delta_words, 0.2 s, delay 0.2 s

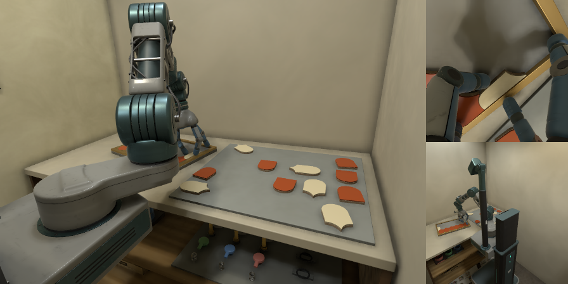R -104 345 898, 15 98 -13, 77 -20 -61, 33, tips 0 -26 157, 98 0 156, 0 26 157, -97 0 156. Base. Camera 379, -2 33 94, 100 5 0

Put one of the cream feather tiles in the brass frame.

R up 15 tipaway 0 open 2t500499501i517500490m500502500r482500490 B500500500
